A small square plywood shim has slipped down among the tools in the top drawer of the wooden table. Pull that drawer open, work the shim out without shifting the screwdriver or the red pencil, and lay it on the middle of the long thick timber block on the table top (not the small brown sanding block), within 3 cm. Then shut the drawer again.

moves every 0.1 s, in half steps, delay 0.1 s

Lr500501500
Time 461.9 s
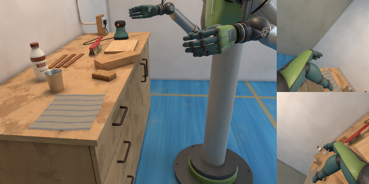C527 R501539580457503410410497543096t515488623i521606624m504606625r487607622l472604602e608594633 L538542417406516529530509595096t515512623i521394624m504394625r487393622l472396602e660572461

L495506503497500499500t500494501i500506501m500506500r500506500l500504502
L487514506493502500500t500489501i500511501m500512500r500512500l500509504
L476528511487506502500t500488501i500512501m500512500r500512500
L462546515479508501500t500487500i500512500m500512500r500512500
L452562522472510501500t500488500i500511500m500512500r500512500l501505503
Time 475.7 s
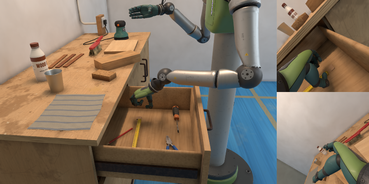C527 R501539580457503410410497543096t515488623i521606624m504606625r487607622l472604602e608594633 L497646489491600500596508472025t516482606i516426607m506457574r490460566l478461560e598586441

L489528505496504491500
L491528504497502492500
L491526504497500495500
L492526503
L494524502
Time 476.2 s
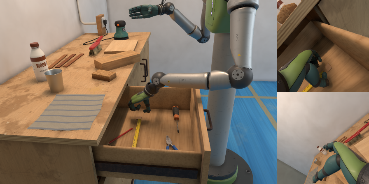C527 R501539580457503410410497543096t515488623i521606624m504606625r487607622l472604602e608594633 L495653491499600497595500470024t516481607i516426607m506457574r490460566l478461560e591587443

L497522502
L498520501
L498514501
L500508500
L500502500
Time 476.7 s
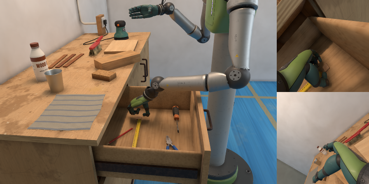C527 R501539580457503410410497543096t515488623i521606624m504606625r487607622l472604602e608594633 L494658491498600497595501470024t516481607i516426607m506457574r490460566l478461560e590589446

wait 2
L500502500
L500506500
L498510501
L499512503
L501510502
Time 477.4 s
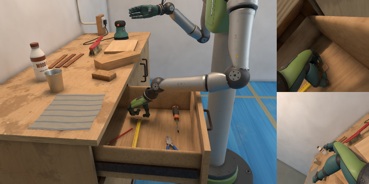C527 R501539580457503410410497543096t515488623i521606624m504606625r487607622l472604602e608594633 L494660491498600497595500470024t516481607i516426607m506457574r490460566l478461560e590589447

L500510500
L500510500
L500508500
L500508500
L500510500
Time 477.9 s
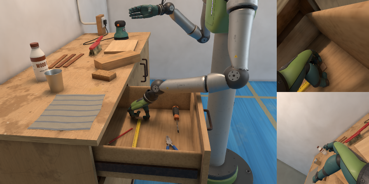C527 R501539580457503410410497543096t515488623i521606624m504606625r487607622l472604602e608594633 L494663491498600497595500470024t516481607i516426607m506457574r490460566l478461560e590590448

L500510500
L500500500
Li500499501
hold
hold
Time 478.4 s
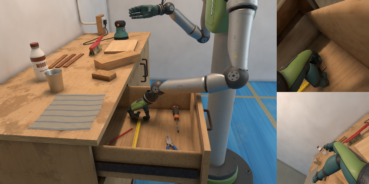C527 R501539580457503410410497543096t515488623i521606624m504606625r487607622l472604602e608594633 L494663491498600497595500470024t516481607i516426607m506457574r490460566l478461560e590590448

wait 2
Lt501497500i500503500
Lt501496500i501505500
hold
Lt500497500i500505500
Lt500497500i500505500
Li500505500
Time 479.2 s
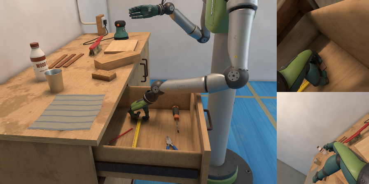C527 R501539580457503410410497543096t515488623i521606624m504606625r487607622l472604602e608594633 L494663491498600497595501470017t517476607i517432607m506457574r490460566l478461560e590590448

Lt501497500i501505500
Lt501497500i501505500
Lt500501500i500501500
Lt500499499i500502499m500500499l501500499
Lt500496498i500504498m500500497r500500497l501500497
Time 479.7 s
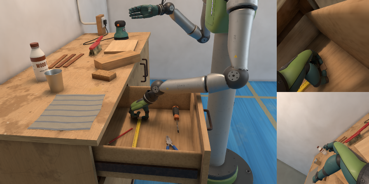C527 R501539580457503410410497543096t515488623i521606624m504606625r487607622l472604602e608594633 L494663491498600497595501470013t517475607i518436608m506457574r490460566l478461560e590590448

Lt501494498i501505498m500500497
L500498500t500495498m500500497r500500497l501500497
L500494500t500494498i501507498m500500497r500500497l501500497
L500488500m500500497
L500482500i501507497m500500497r500500497l500500498
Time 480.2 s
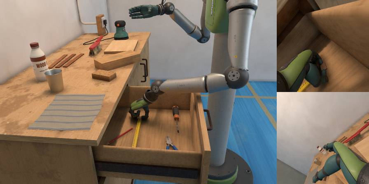C527 R501539580457503410410497543096t515488623i521606624m504606625r487607622l472604602e608594633 L494662491498600497595501470011t517472607i518437608m506457569r490460561l479461555e590590448

L500482500m500500497r500499497l500500498
L500488500
Lm500500497r500499498l500499498
hold
hold
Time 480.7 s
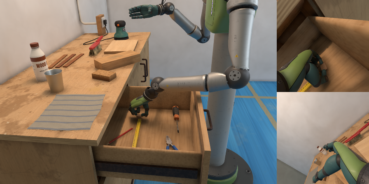C527 R501539580457503410410497543096t515488623i521606624m504606625r487607622l472604602e608594633 L494659491498600497595501470011t517472607i518437608m506457565r490459558l479460552e590589447

R502500506500502500500 L504490502501500502500m500499498r499499499l500499499
R502500513500504500500 L510476508503502505500
R501500521500506500500 L519456514505502508500
R503500527500506500500 L525438520507502514500m500499500r500499499l500499499
R504500531500508500500 L529420526508502519500
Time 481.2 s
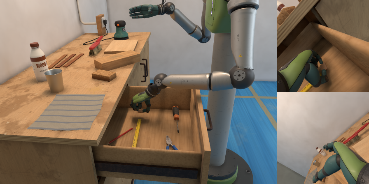C527 R502540584454503411411497546096t515488623i521606624m504606625r487607622l472604602e610594634 L497650494491600500595508469011t517472607i518437608m506455563r490458556l478459551e596588444

R504500531500508500500 L531410532510502522500
R503498522500506500500 L525406539511504521500
R503500515500504500500 L517408544510504520500
L506410549509504518500
R499500503 L497412554507502514500
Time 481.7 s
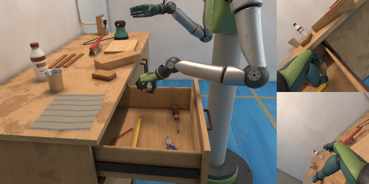C527 R502540590449503414414497551096t515488623i521606624m504606625r487607622l472604602e613593635 L502627504474596509591527468011t517472607i518437608m506455563r490458556l478458551e606588443

L486416559505502511500
L475422564503502508500
L464430566502502503500
L458436568500502500500
L451442571498502497500
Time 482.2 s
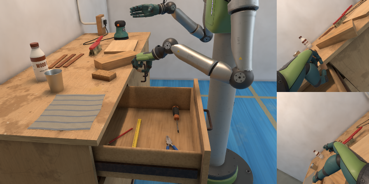C527 R502539590449503414414497551096t515488623i521606624m504606625r487607622l472604602e613593635 L495606521467594512588535468011t517472607i518437608m506455563r490458556l478458551e598593453

L444448575496502491500
L438458577492500484500
L433464577490500480500e368470572
L430472579489500476500e353444549
L431480576488500474500e354424540
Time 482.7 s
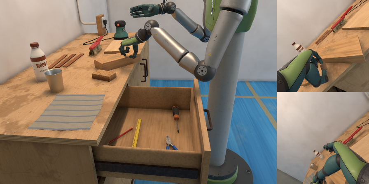C527 R502539590449503414414497551096t515488623i521606624m504606625r487607622l472604602e613593635 L477594544483598505592518464011t517472607i518437608m506455563r490458556l478458551e559589476

L438490569489500476500e378420537
L447500558490500480500e409428536
L461510540494498487500e447454532
L476518525497498492500
L488518510
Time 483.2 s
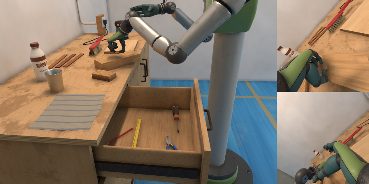C527 R502539590449503414414497551096t515488623i521606624m504606625r487607622l472604602e613593635 L466595557499600497593499464011t517472607i518437608m506455563r490458556l478458551e538573485

L496514505
hold
hold
hold
L499502498
L499504498
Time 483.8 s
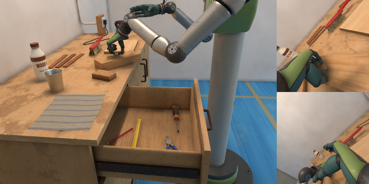C527 R502539590449503414414497551096t515488623i521606624m504606625r487607622l472604602e613593635 L465596557499600497593500464011t517472607i518437608m506455563r490458556l478458551e538574486

L500508500
L500510500
L500512500
L500510500
L500510500
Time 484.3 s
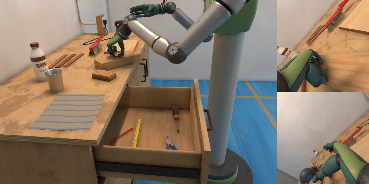C527 R502539590449503414414497551096t515488623i521606624m504606625r487607622l472604602e613593635 L465599557499600497593500464011t517472607i518437608m506455563r490458556l478458551e539575485

L500500500
hold
hold
hold
hold
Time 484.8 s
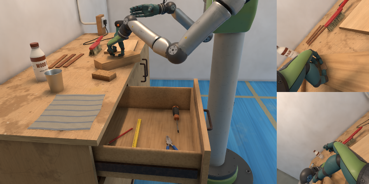C527 R502539590449503414414497551096t515488623i521606624m504606625r487607622l472604602e613593635 L465599557499600497593500464011t517472607i518436608m506455563r490458556l478458551e539575485

hold
Lt500497498i501504498
Lt500499500i500501500
Lt500501500i500499500
Lt500502500i500498500
Lt500503500i500497500
Lt499505500i499494500m500501505r500502503l500501501
Lt500503500m500501506r500502506l501502505
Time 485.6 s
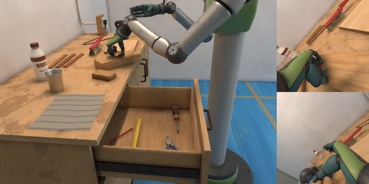C527 R502539590449503414414497551096t515488623i521606624m504606625r487607622l472604602e613593635 L465599557499600497593500464016t517476607i517433608m506455564r490458556l478458551e539575485

Lt500501499m500500506r500501505l500501504
L500496500m500500506r500500503l501501506
L500482500m500501505r500500502
L500472500r500500502l501501504
L500480500m500500502r500500502
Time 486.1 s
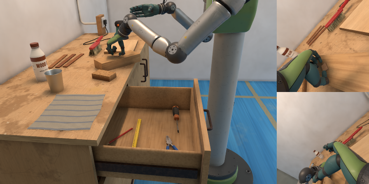C527 R502539590449503414414497551096t515488623i521606624m504606625r487607622l472604602e613593635 L465596557499600497593500464018t517477606i517430608m506456573r490460563l479461558e539574485

Lm500500501r500500502
Lr500500502
Lr500500502
L502500499
L505496497499500503500
L515492490499500506500
L532492479498496511500
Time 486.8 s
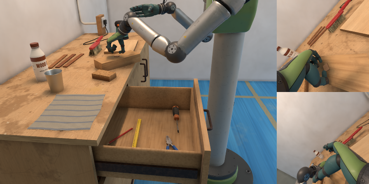C527 R502539590449503414414497551096t515488623i521606624m504606625r487607622l472604602e613593635 L466594557498600497593500464018t517477606i517430608m506457574r490460566l479461560e538574485

L550496467498494518500
L569504452498492525500
L584510443495492529500t500496500i500504500
L591516438495492529500t501495500i501505500
L593522434498494530500i501505500e590528410
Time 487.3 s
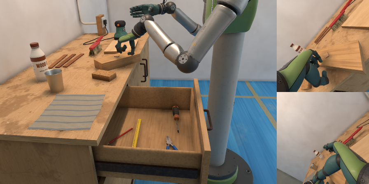C527 R502539590449503414414497550096t515488623i521606624m504606625r487607622l472604602e613593635 L480594547480598494594518469017t517476606i517430608m506457574r490460566l479461560e551582472

L590524434500496526500i500505500e595518407
L592526433501498523500t500499500i501505500e600508408
L590526434501498523500t500498500i501505500e602494407
L589524432501500521500t500497500i501506500
L587522431502502518500t500496500i500505500
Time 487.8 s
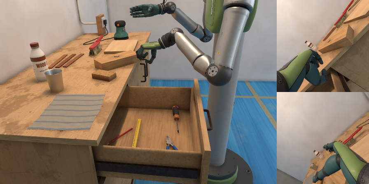C527 R502539590449503414414497550096t515488623i521606624m504606625r487607622l472604602e613593635 L507600527454589493586542473007t518470606i518439608m506457574r490460566l479461560e583585442

L588520433503504515500t500496500i500505500
L593518434503504512500t500496500i501506500e582432410
L593514437502506511500t500497500
L593510441503506508500t500497500i501504499
L595508445503506505500t500497500i500502499
